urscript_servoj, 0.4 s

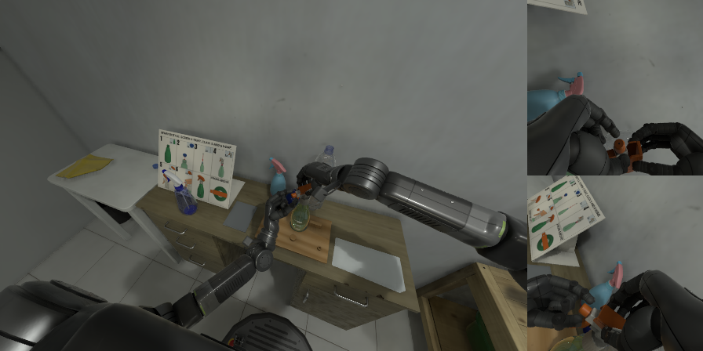R joints 76 33 -81 108 51 -51 37, 491 11 257, 16 16 -97, 69 69 23, 17, tips 15 30 125, 23 63 125, 4 61 125, -13 60 121, -28 60 109. L joints 2 11 -34 91 46 38 66, 469 49 226, 53 -68 51, -77 -64 -5, 13, tips 15 -27 124, 15 -67 126, 7 -43 74, -10 -40 66, -21 -39 60. Torso joints 342. Base. Head 17 43. Camera 76 24 689, 69 22 -69, 30 -95 0
servoj([1.3283, 0.5804, -1.4171, 1.8774, 0.8899, -0.8873, 0.6447]) # right
rq_move(210) # right
set_thumb([0.015, 0.030, 0.125]) # right
set_index([0.023, 0.063, 0.125]) # right
set_middle([0.004, 0.061, 0.125]) # right
set_ring([-0.013, 0.060, 0.121]) # right
set_little([-0.028, 0.060, 0.109]) # right
servoj([0.0396, 0.1867, -0.5991, 1.5827, 0.8049, 0.6621, 1.1602]) # left
rq_move(220) # left
set_thumb([0.015, -0.027, 0.124]) # left
set_index([0.015, -0.067, 0.126]) # left
set_middle([0.007, -0.043, 0.074]) # left
set_ring([-0.010, -0.040, 0.066]) # left
set_little([-0.021, -0.039, 0.060]) # left
set_torso([0.342])
set_base([0.000, 0.000, 0.0000])
set_head([0.3017, 0.7489])

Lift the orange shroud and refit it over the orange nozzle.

servoj([1.3915, 0.5128, -1.4351, 1.7733, 1.0553, -0.9702, 0.5660]) # right
rq_move(250) # right
set_thumb([0.017, 0.066, 0.109]) # right
set_index([0.021, 0.044, 0.117]) # right
set_middle([0.004, 0.052, 0.120]) # right
set_ring([-0.012, 0.055, 0.119]) # right
servoj([0.0400, 0.1867, -0.5990, 1.5818, 0.8050, 0.6625, 1.1612]) # left
rq_move(219) # left
set_index([0.014, -0.067, 0.125]) # left
set_middle([0.006, -0.044, 0.075]) # left
set_little([-0.022, -0.040, 0.059]) # left
set_base([0.000, 0.000, -0.0001])
